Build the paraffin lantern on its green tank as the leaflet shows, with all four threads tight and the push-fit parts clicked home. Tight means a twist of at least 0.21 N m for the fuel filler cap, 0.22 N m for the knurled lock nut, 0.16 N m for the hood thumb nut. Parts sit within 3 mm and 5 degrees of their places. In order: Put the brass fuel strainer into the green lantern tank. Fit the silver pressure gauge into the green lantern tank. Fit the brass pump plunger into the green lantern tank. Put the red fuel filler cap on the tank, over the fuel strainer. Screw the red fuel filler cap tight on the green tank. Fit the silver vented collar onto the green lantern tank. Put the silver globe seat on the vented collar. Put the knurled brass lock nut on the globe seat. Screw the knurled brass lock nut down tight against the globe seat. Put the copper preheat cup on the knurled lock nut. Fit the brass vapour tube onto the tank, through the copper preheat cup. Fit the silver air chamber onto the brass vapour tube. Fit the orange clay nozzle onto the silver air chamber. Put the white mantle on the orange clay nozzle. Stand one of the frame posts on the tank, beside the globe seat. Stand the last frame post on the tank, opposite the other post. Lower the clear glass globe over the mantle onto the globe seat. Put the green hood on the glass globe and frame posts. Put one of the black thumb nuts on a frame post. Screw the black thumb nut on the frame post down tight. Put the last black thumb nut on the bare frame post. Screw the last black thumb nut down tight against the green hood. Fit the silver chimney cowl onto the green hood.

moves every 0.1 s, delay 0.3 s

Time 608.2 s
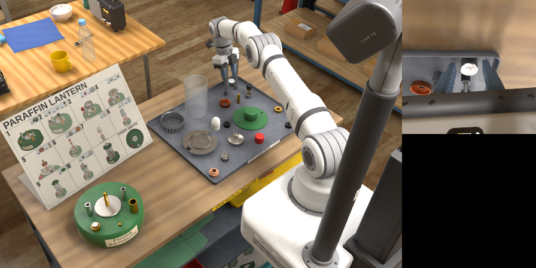C544 R535760600522595479569500573044e552677529

hold
hold
hold
hold
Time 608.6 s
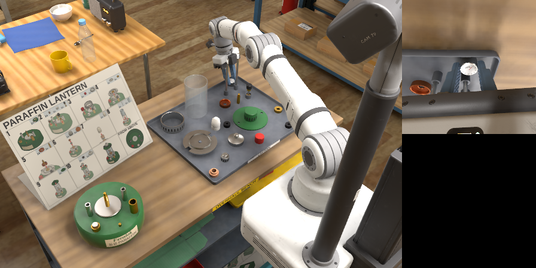C544 R535760600522595479569500573028e552677529

R500489500
R500478500
R500464500
R500456499
R500448500
R500444499
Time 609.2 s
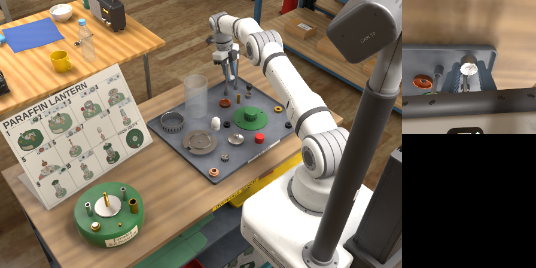C544 R535752601522595479569500573028e552672528

R500443499
R499443498
R497444493
R494447487500499500500
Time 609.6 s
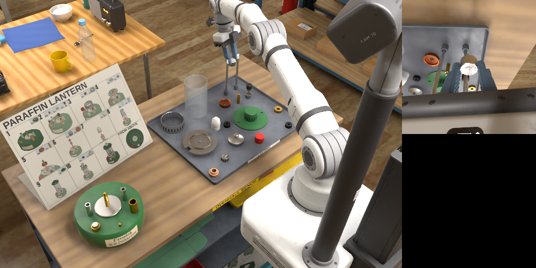C544 R535729600522595479569500573028e553662525

R491459478500496500500
R488473472500492500500
R487486470500487500500
R486495469500483500500
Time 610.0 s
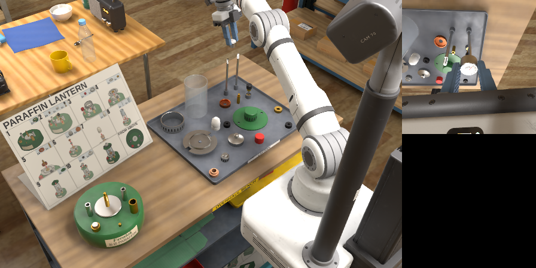C544 R533708595522595480567500574028e553649520

R483501463499481500500
R480504456499480500500
R478506452500480500500
R478506451500480500500
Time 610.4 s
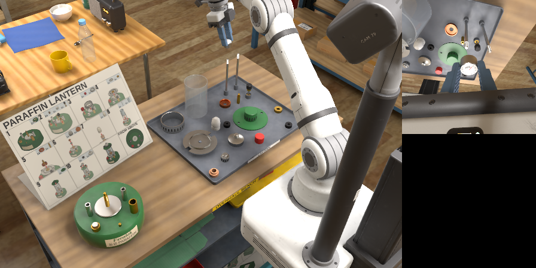C544 R526706580527595486545500589028e550632508

R478506452500481500500
R478507452500481500500
R477507451499481500500
R477507451499480500500
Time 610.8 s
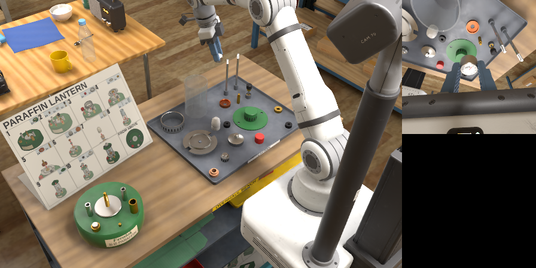C544 R516709559530595495518499598028e547619493

R477507451499481501500
R477507451500481501500
R477506451500481500500
R477507451499480500500
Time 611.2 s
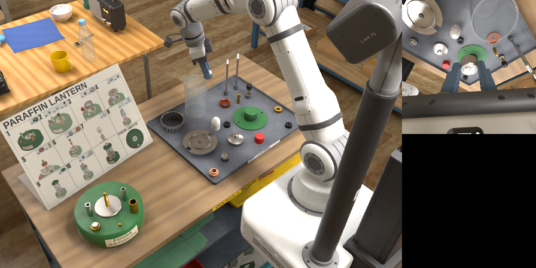C544 R506712539530595503489500599028e544611479

R477507452499480500500
R477507452499481500500
R476506451500481500500
R476507451500481500500
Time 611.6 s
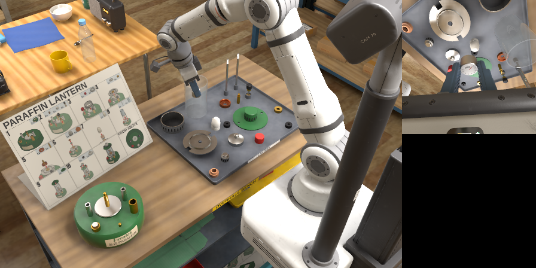C544 R497715521529595511464500593028e542607467

R476507451499481501500
R476507452499480501500
R477507452499480500500
R476507451500481500500
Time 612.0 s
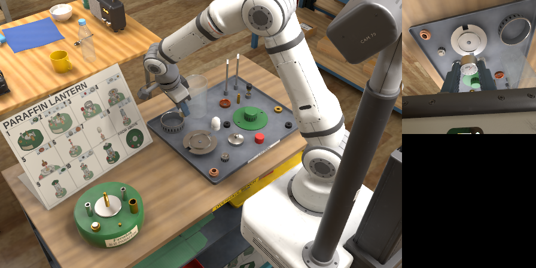C544 R487718500524595518440500580028e539605457

R476508451499481500500
R476508451499481500500
R476507451499481500500
R475507451500480501500
